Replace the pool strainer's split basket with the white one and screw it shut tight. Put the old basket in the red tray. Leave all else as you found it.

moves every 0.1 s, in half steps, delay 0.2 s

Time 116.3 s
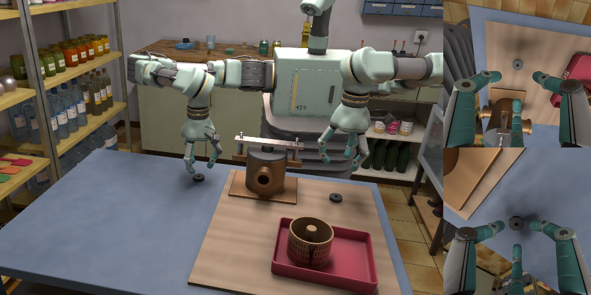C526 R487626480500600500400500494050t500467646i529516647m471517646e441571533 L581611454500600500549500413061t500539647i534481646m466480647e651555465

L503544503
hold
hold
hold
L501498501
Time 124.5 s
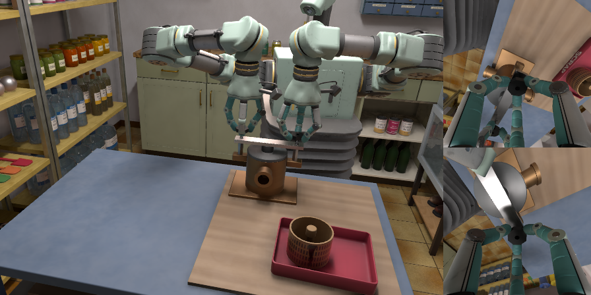C526 R517594471500600500407499462026t500480646i517511645m480512646e459548508 L553594465500600500570500428026t500521646i518489646m482489646e623542470

L503500503
R501502504 L503502503
R501504504
R503506503 L503502503
R501506501
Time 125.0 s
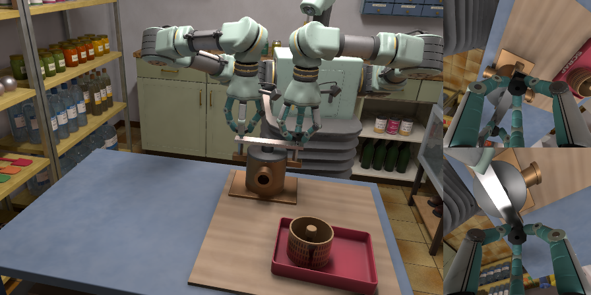C526 R517594472500600500407500462026t500480646i517511645m480512646e459548508 L553594465500600500570500428026t500521646i518489646m482489646e623542470

R503506503 L503502503
R503506503 Li477517484m525515484
R503506503 L501502501
hold
hold
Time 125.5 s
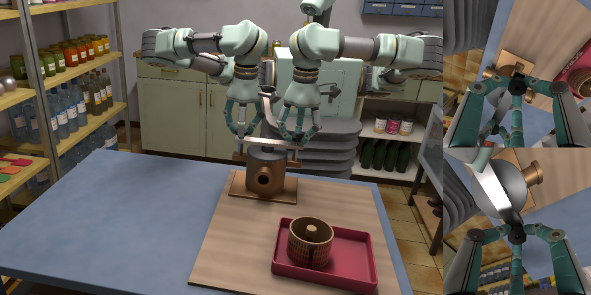C526 R517596472500600500407500462026t500480646i517511645m480512646e458549508 L553595465500600500570500428026t500521646i518489646m482489646e623542470

hold
hold
L503498503
hold
Rt499519491i477489487m527485484 L503498503
hold
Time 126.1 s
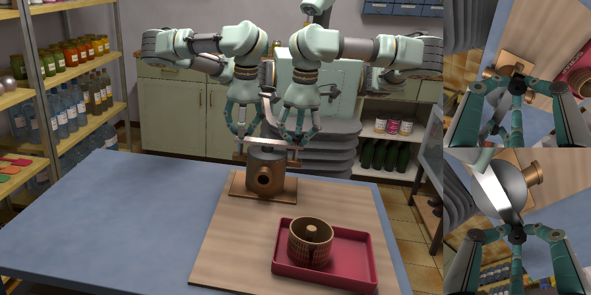C526 R517596472500600500407500462026t500480646i517511645m480512646e458549508 L553596465500600500570500428026t500522646i518489646m482489646e622543470

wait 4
L503496503m524516484
hold
hold
hold
L503498503
Li476515484
Rt499519491
Rt499519491
Rt499519491
Rt499519491
Rt499519491
Rt499519491
Rt499519491i477489488 L503496503
Rt499519491
Rt499519491
Rt499519491i477489487m527485483
Rt499519491
Rt499519491
Rt499519491
Rt499519491
Rt499519491
Rt499519491 L503498503
Rt499519491
Rt499518491 L503500503
Rt499518491
Rt499518491 L503498503i477516485m524517484
Rt499518491
Rt499518491
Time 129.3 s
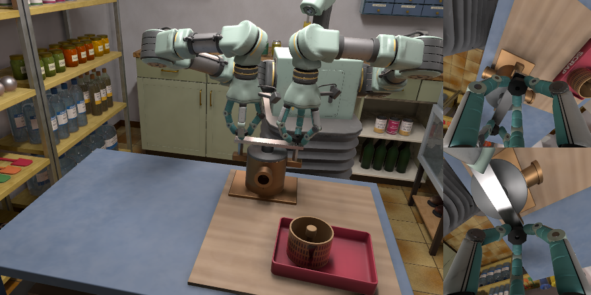C526 R517596472500600500407500462026t500480646i517511646m480512646e458549508 L553596465500600500570500428026t500522646i518489646m482489646e623543470

Rt498518491
Rt498518491 L503496503
Rt498518491
Rt498518491
Rt498518491m527486483
Rt498518491
Rt498518491
Rt498518491
Rt498518491
Rt498518491 L503498503
Rt498518491
Rt498518491 L503500503
Rt498518491
Rt498518491
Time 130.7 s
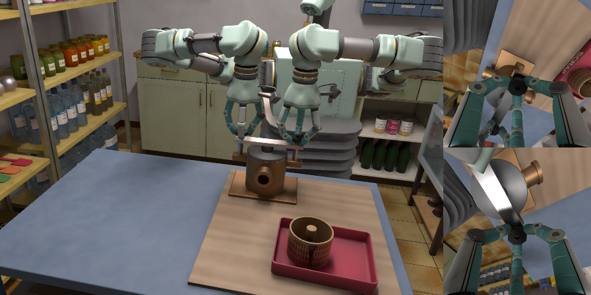C526 R517596472500600500407500462026t500480646i517510645m480512645e458549508 L553596465500600500570500428026t500522646i518489646m482489646e623543470

Rt498518491i478490487m527485483 L503498503
R501500501t498518491
Rt498518491
Rt498518491i478490488
Rt498518491 L503496503
Rt498518491
Rt498518491
Rt498518491
Rt498518491
R501500501500500500500t498518491
R503498503t498518491
Rt498518491
Rt498518491
Rt498518491
R503496503t498518491
Rt498518491
Rt498518491
Rt498518491
Rt498518491
R503498503500508500500t498519490i476490486m530483479 L503496503500508500500t499477488i476518484m526517483
R503500503500524500500t498520490i476489486 L503496503500524500500
R501502501500556500500t498520490m529483481 L503494503500556500500
R501502501500594500500t498520490 L503496503500594500500
R501502501500626500500t498520490i475490486 L503496503500626500500
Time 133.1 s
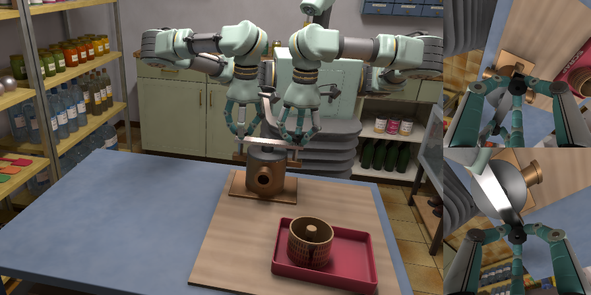C526 R517596472500600500406500466026t500480646i518510646m480512645e458549508 L553596465500600500567500426026t500522646i518489646m482490646e623542470

R500502500500644500500t498519490 L503496503500644500500
R500502500500652500500t498519490 L504496502500652500500
R500502500500654500500t498519490 L504496502500652500500
R500502500500654500500t498519490 L504496502500654500500
R500502500500654500500t498519491 L504496502500652500500i475518483
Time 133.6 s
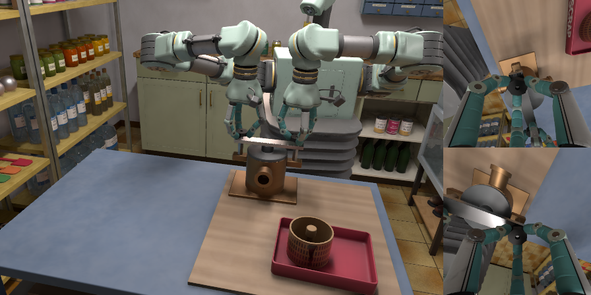C526 R517596471500600500414500550026t500481646i518510646m480512645e458553506 L553596465500600500485500401026t500522646i519490646m482490646e623539471

R500502500500654500500t498519491 L504496502500654500500
R500502500500654500500t498519491 L504496502500654500500
R501502501500654500500t498519491 L501496501501654499500
R501502501500654500500t498519491m528482481 L501496501501652499500
R500502503500654500500t498518491 L501496501500652500500
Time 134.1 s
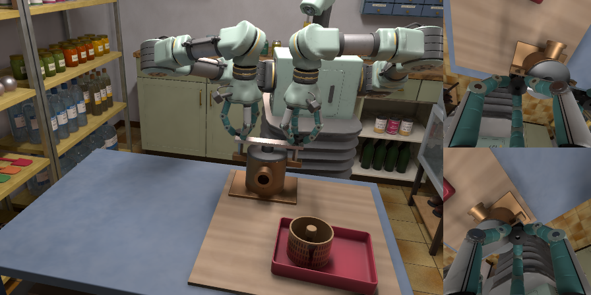C526 R516596472500600500499500600026t500481645i518511646m481513645e458556505 L553596465500600500407500463026t500522646i519490646m482490646e623537472

R500502503500654500500t498518491 L501496501500654500500e497500500
R501502501500630500500t498518490 L501496501500630500500
R501502501500586500500t498518491 L501496501500586500500
Rt498518491
Rt498518491
